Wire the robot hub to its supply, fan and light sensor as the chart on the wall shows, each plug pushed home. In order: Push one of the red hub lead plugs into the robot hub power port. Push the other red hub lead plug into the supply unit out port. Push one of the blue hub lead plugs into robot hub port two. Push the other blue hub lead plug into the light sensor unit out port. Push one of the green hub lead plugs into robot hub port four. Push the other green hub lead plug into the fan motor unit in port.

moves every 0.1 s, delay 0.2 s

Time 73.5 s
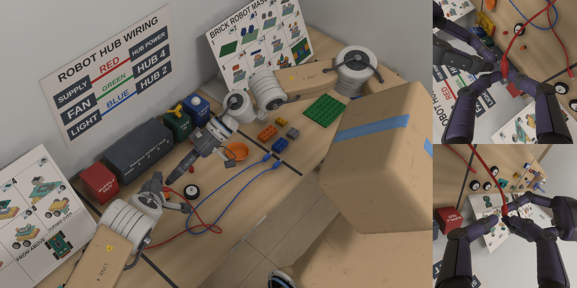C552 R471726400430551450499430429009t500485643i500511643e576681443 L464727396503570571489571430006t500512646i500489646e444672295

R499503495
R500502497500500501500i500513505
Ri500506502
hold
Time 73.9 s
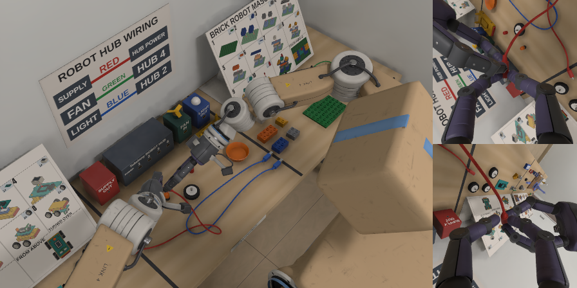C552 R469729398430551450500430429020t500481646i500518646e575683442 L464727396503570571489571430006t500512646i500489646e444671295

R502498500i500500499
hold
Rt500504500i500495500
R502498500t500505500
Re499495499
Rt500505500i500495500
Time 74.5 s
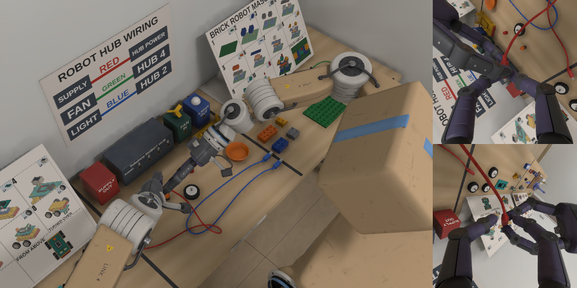C552 R469729398430551450500430429020t500482646i500518647e575683442 L464727396503570571489571430006t500512646i500489646e444671295

R502498499t500505500i500495500
Rt500505500i500495500
Rt500503499i500495498
Rt500512494i500481491
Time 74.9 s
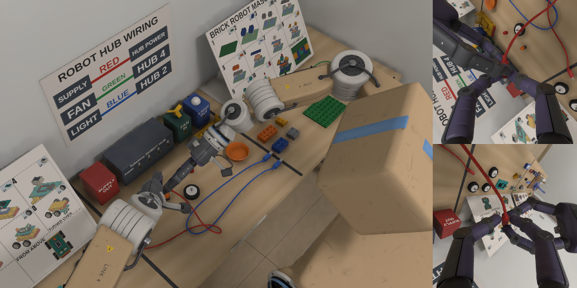C552 R469729398430551450500430429010t500488646i500514647e575682442 L464727396503570571489571430006t500512646i500489646e444672295

Rt500521489i500469482
Rt500524486i500465478
Rt500524486i500465478
hold
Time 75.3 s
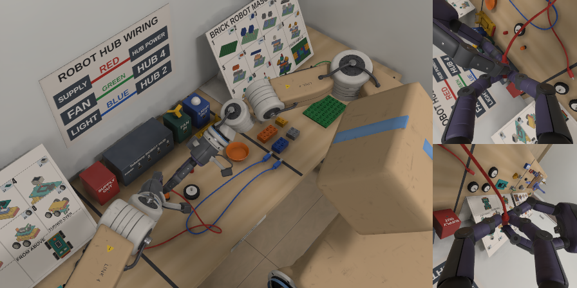C552 R469729398430551450500430429006t500489646i500512646e575682442 L464727396503570571489571430006t500512646i500489646e444672295

hold
Rt500523487 Lt500495498i500507497
Lt500499500i500501500
Lt500502500i500498500
Lt500504500i500496500
Lt500509500i500491500
R502498500 Lt500510500i500489500
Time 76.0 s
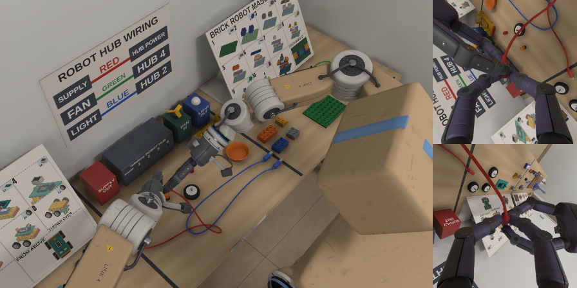C552 R469729398430551450500430429006t500489645i500512646e575682442 L464727396503570571489571430010t500514646i500487646e444672295

Lt500507500i500492500
hold
hold
hold
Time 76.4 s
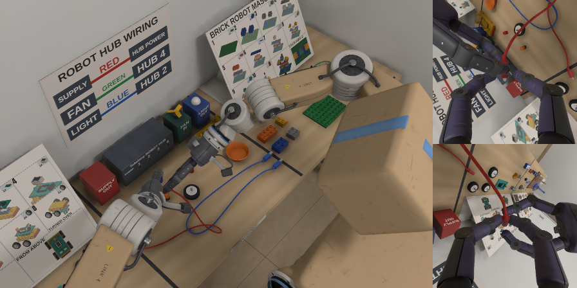C552 R469729398430551450500430429006t500490645i500512646e575682442 L464727396503570571489571430029t500523646i500477646e444672295

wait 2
L502496498
L501491493
R504497501 L501487488
R508494503 L502485486
R515488507503501500500 L502487487497498498500e503492493
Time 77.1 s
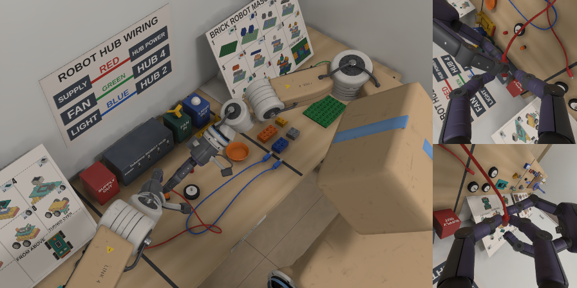C552 R469729398430551450500430429006t500490645i500512646e575682442 L464725394503570571489571430030t500523646i500477646e444671292

R525480513510504501500 L503491492490494494500e503481510
R534473519516505501500 L504497498485490491500
R541468524518505500500 L505501503482487491500
R542469526518505499500 L505504505483487492500
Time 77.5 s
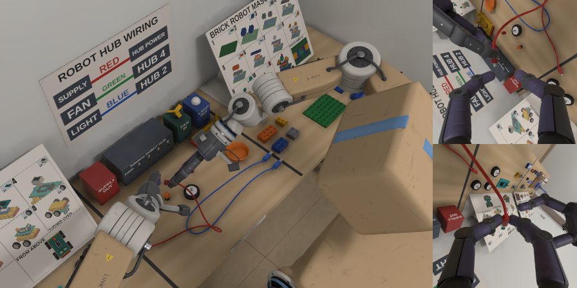C552 R476723402427554458498437423006t500490645i500512646e584672447 L464722389503576565497565424030t500523646i500477646e446665294

R541476527517504499500 L505507505485487493500
R539486529515503499500 L505510505486488494500
R538496533513503498500 L506512507487490496500
R536503535511502498500 L507514508489491497500
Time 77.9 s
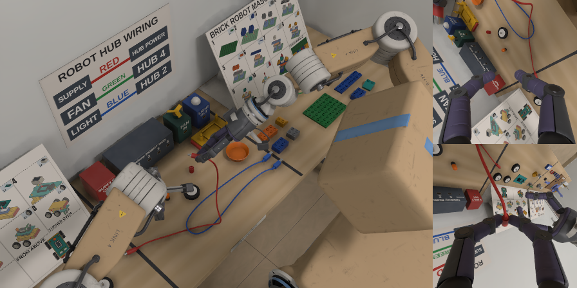C552 R493712413425563477492458410006t500490645i500512646e599658450 L466725391502589546519545413030t500523646i500477646e448658309

R535507535510502498500e532496508 L508515508490491497500
R534508534510502498500 L508514507490491498500
R534508533510502498500 L507514507490491498500
R534508533510502498500 L507514507490491498500
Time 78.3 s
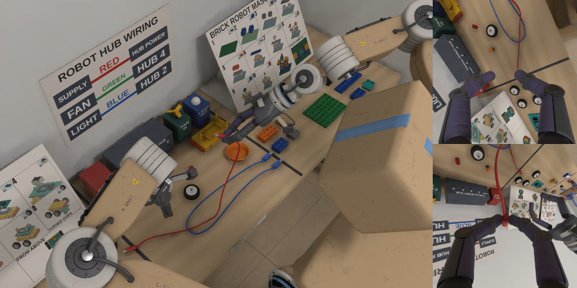C552 R508715428426567491488473405006t500490645i500512646e613656453 L468731394502595531533529410030t500523646i500477646e452657323

R534509534510503498500 L507515507490490498500
R532508532509502498500e528503502 L507514507491491499500e514502531
R529507529507502498500 L507515507493493500500e514504528
R526506525505501498500 L507516507494495500500e512507525
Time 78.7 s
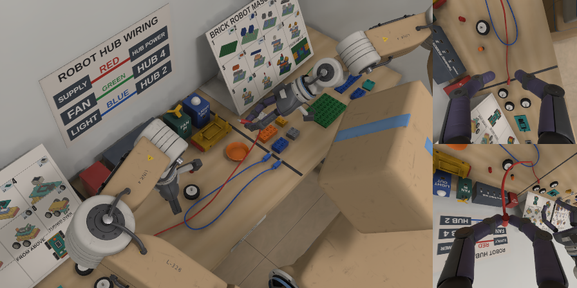C552 R523719443428569503484487402006t500490645i500512646e627658455 L471738397501599516546514412030t500523646i500477646e457658336

R524505523504501498500 L507517507495496500500
R522504522504501499500 L507517508497496500500
R521505521503501499500 L507518507497496500500
R521505520502501499500 L507517507497496500500
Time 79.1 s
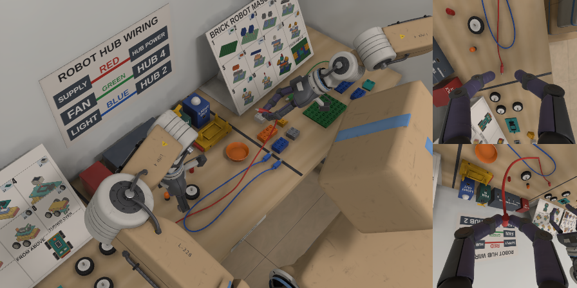C552 R535722455429570509482495402006t500490645i500512646e638661456 L474747401500600507553506415030t500523646i500477646e461661345

R520504519502501499500 L507516507497497500500
R518504518503500499500 L506515506497497500500
R514503515 L504512504498497500500
R510501510 L503509502499498500500
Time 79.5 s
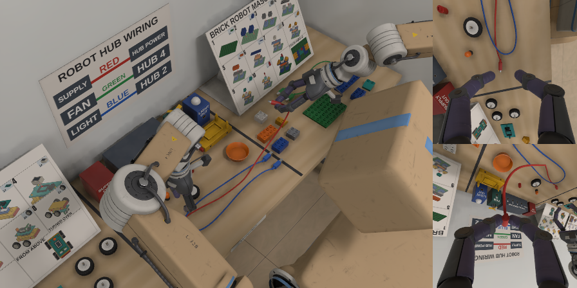C552 R543724464430571512482498402006t500490645i500512646e647666455 L477754404500600502557501418030t500523646i500477646e465666352

R505500503501501500500
hold
hold
hold
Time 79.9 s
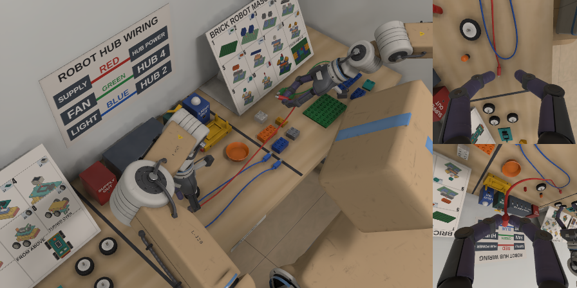C552 R546725467430570513481500402006t500490645i500512646e649668455 L478757405500600500559500419030t500523646i500477646e467668354

hold
R500498498
R498498497 L499499498
hold
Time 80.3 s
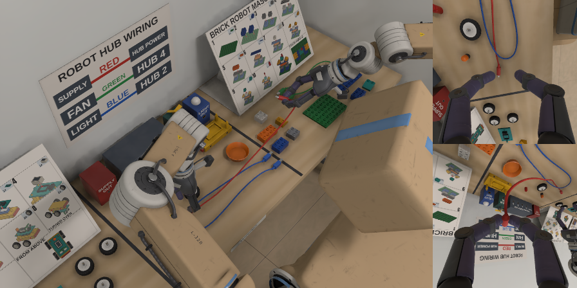C552 R546725467430571513481500402006t500490645i500512646e649668455 L478756405500600501559500419030t500523646i500477646e467668354

R499498498
hold
L500499498
hold
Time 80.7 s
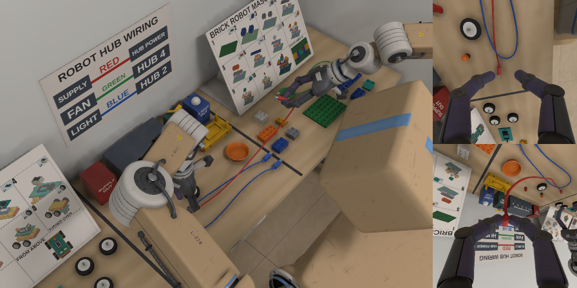C552 R545725467430571513481500402006t500490645i500512646e649667455 L477757405500600501558500419030t500523646i500477646e466668354

hold
hold
hold
hold
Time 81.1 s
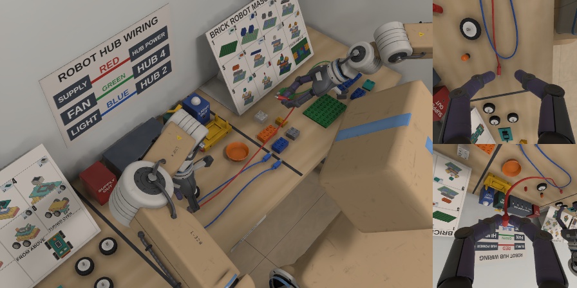C552 R545725467430571513481500402006t500490645i500512646e649667455 L477757405500600501558500419030t500523646i500477646e466668354

hold
hold
hold
hold
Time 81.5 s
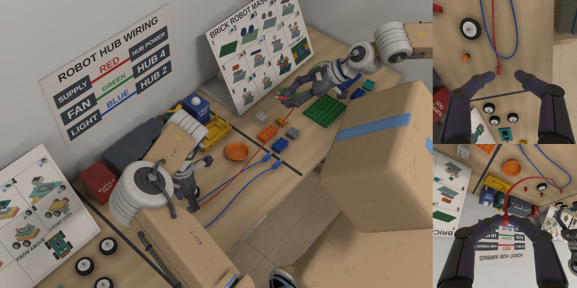C552 R545725467430571513481500402006t500490645i500512646e649667455 L477757405500600501558500419030t500523646i500477646e466668354

hold
hold
hold
R512499493 L501500499500501500500
R525499488500499499500 L502503501500502500500
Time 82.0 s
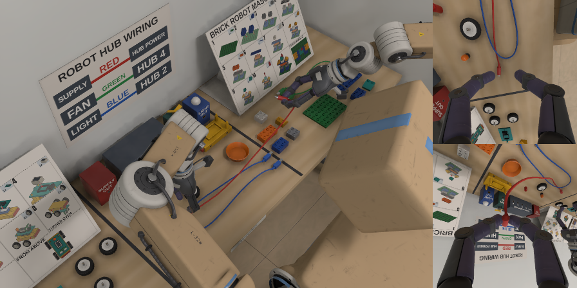C552 R545725467430571513481500402006t500490645i500512646e649667455 L477757405500600501558500419030t500523646i500477646e466668354

R537498489 L505507503499503501500
R541498494500499499500 L507511506500504501500
R541498503500499499500 L510517510500505500500
R536499510500499498500 L512522512500504500500
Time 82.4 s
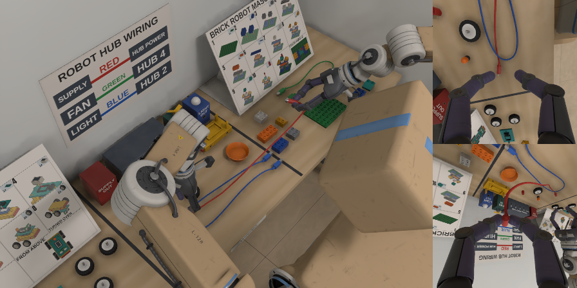C552 R557725463431571513482500402006t500490645i500512646e662673450 L479759406500600500556500417030t500523646i500477646e469670357

R529499513 L512524513500503500500
R522498513500499499500 L511522513501502500500
R515498510 L510517510
R511498507 L508513507501501500500
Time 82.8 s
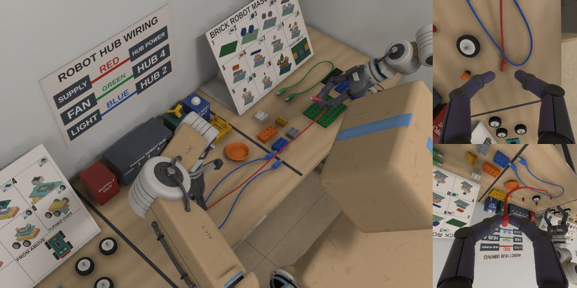C552 R572725468431572512483500401006t500490645i500512646e672680444 L484770412500600499551499414030t500523646i500477646e475678363

L504506503
hold
hold
hold
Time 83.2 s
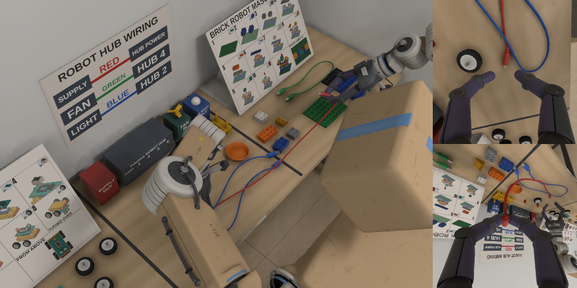C552 R575725470432572511483500401006t500490645i500512646e674681443 L486773415500600500550500413030t500523646i500477646e478681366

hold
R501499499
R497493496 L498496495
R489482491500499502500 L495492489
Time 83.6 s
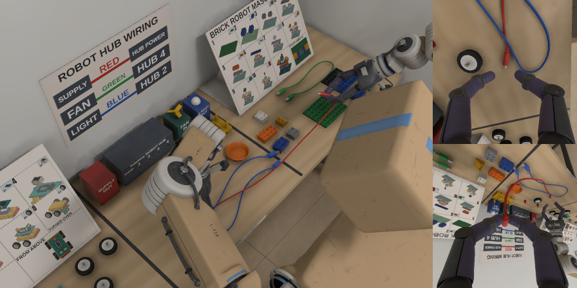C552 R575725470432572512483500401006t500490645i500512646e674681443 L486773415500600500550500413030t500523646i500477646e478681366

R479470486500498504500e489481505 L491487483
R473460482500497505500 L488484478
R469454479500496506500 L487481475499500500500
R467452477500496506500 L486480473
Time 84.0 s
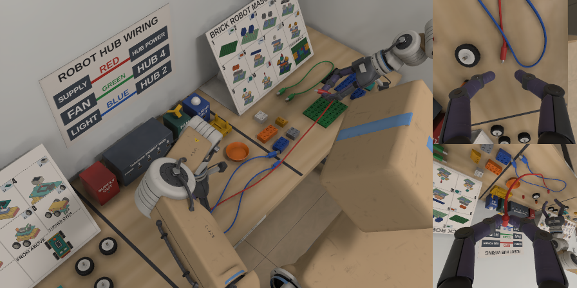C552 R569717467429570510485499401006t500490645i500512646e670674445 L484770410500600500550500413030t500523646i500477646e471677360

R467452477500496507500 L487480474
R466451477500496507500 L487480474
R465454477500496507500 L488482477
R463456475500496507500e474472501 L489485480
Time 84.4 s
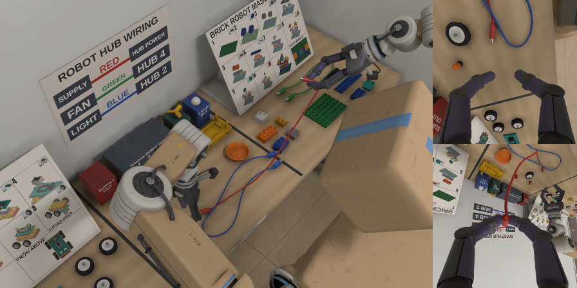C552 R555697458423563506491498400006t500490645i500512646e661663447 L478762400500600500550500413030t500523646i500477646e462671351

R460458474501497508500e471471499 L492487483
R459460473501497508500 L494489486500500500500
R459462472500496508500 L494491488e497492491
R459462472500496508500 L494491489e498490491
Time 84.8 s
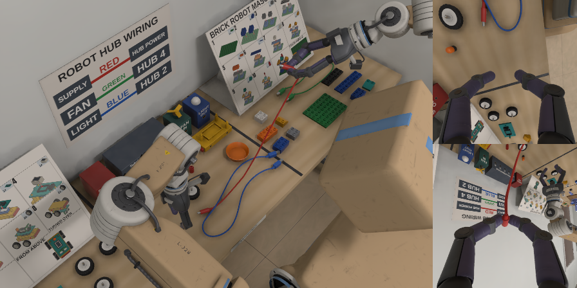C552 R538679448417555503496499400006t500490645i500512646e649651447 L474756393500600500550500413030t500523646i500477646e458667344

R459462473501496508500 L495491489e498492492
R460463473501496508500 L496492490e498494493
R461467474500497507500 L496494491
R464472476500498506500 L498495494
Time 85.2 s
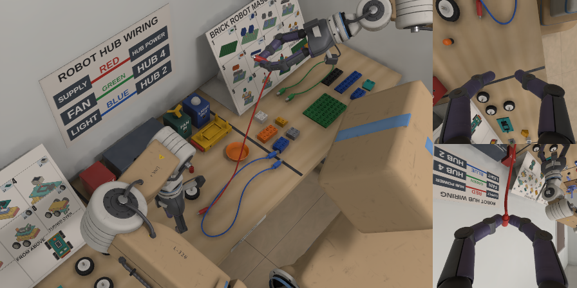C552 R520663437411546498502499400006t500490645i500512646e635642445 L471753388499600500550500413030t500523646i500477646e456663340

R466475477500499505500 L499496496
R467477478500499504500
R470478479501499504500e470489486
R474478482501499504500e475490486
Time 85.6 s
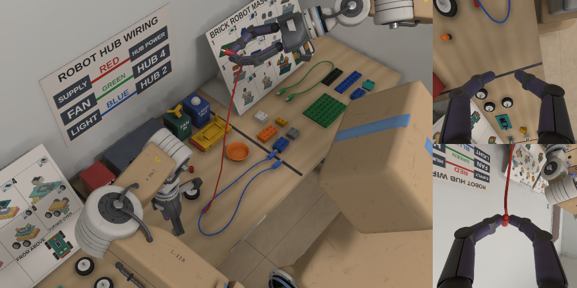C552 R504652428409540495505499400006t500490645i500512646e620637440 L470751387500600500550500413030t500523646i500477646e456663338

R481477486500499503500e480492486
R488476491
R494476494
R497475496
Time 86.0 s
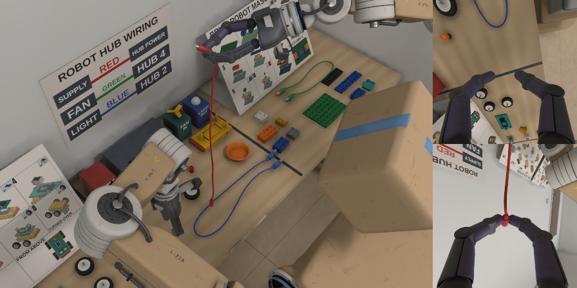C552 R494643421407537494507500400006t500490645i500512646e612632434 L470752386500600500550500413030t500523646i500477646e456663338

R498477496
R499481497 L501499499
R499487498
hold
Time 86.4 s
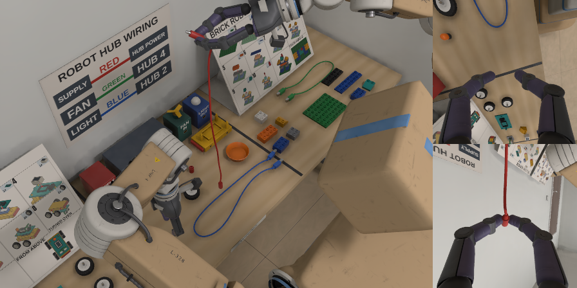C552 R491633420407537494506500400006t500490645i500512646e609630429 L470752386500600500550500413030t500523646i500477646e456663338

R501498499500500501500
hold
hold
hold
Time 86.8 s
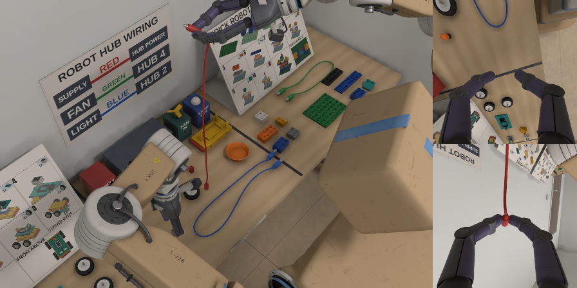C552 R491632420407536494506500400006t500490645i500512646e608629429 L470752386500600500550500413030t500523646i500477646e456663338

R502499499
R503499500 L502499500
hold
L502498500
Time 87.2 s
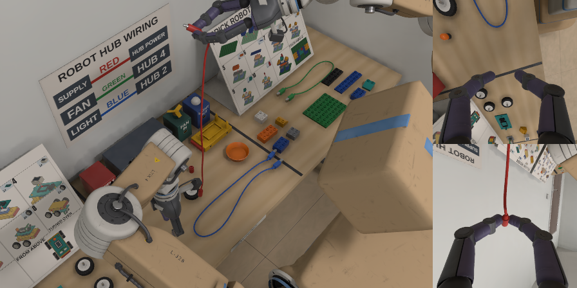C552 R491632420407536494506500400006t500490645i500512646e608629429 L470752386500600500550500413030t500523646i500477646e456663338

hold
hold
hold
hold
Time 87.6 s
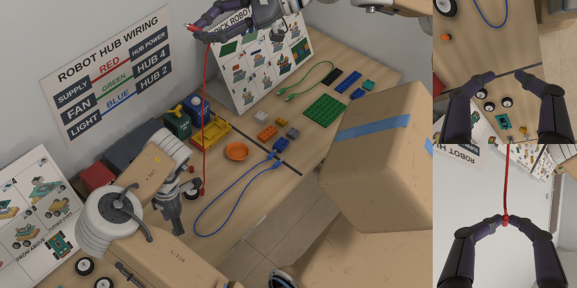C552 R491632420407536494506500400006t500490645i500512646e609629429 L470752387500600500550500413030t500523646i500477646e456663338

hold
hold
hold
hold
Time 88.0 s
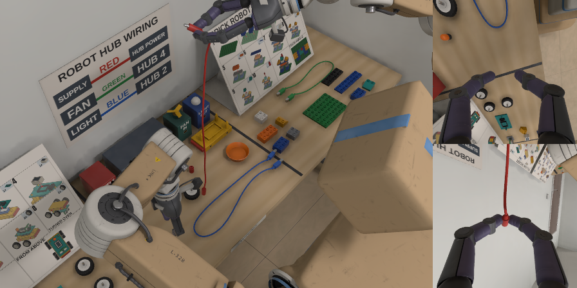C552 R491632420407536494506500400006t500490645i500512646e609629429 L470752387500600500550500413030t500523646i500477646e456663338

hold
hold
hold
hold
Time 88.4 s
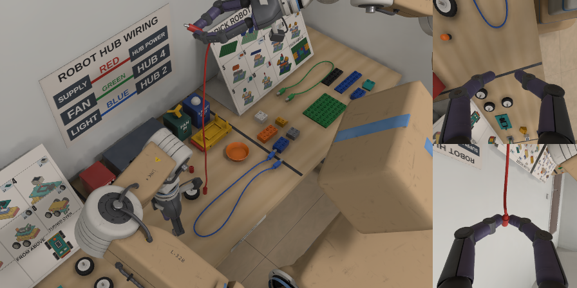C552 R491632420407536494506500400006t500490645i500512646e609629429 L470752387500600500550500413030t500523646i500477646e456663338

hold
hold
hold
hold
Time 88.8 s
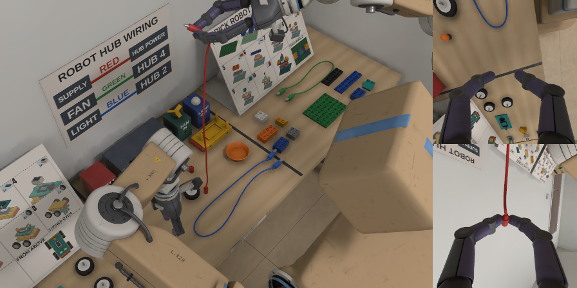C552 R491632420407536494506500400006t500490645i500512646e609629429 L470752387500600500550500413030t500523646i500477646e456663338

hold
hold
hold
hold
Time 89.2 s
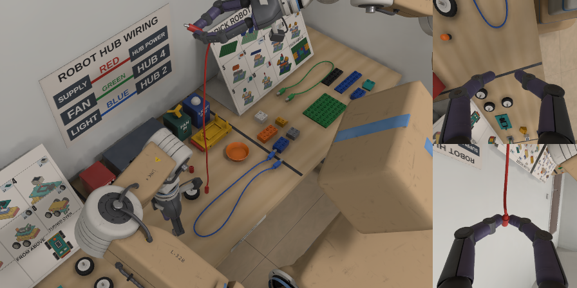C552 R491632420407536494506500400006t500490645i500512646e609629429 L470752387500600500550500413030t500523646i500477646e456663338

hold
hold
hold
hold
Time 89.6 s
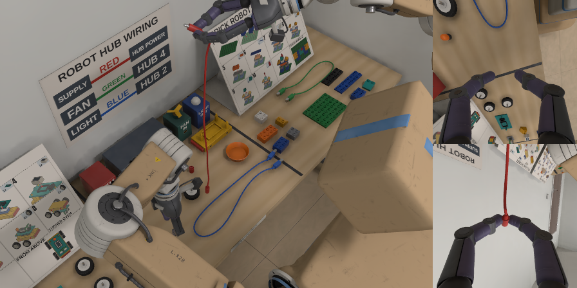C552 R491632420407536494506500400006t500490645i500512646e609629429 L470752387500600500550500413030t500523646i500477646e456663338

hold
hold
B501504502
B503514507
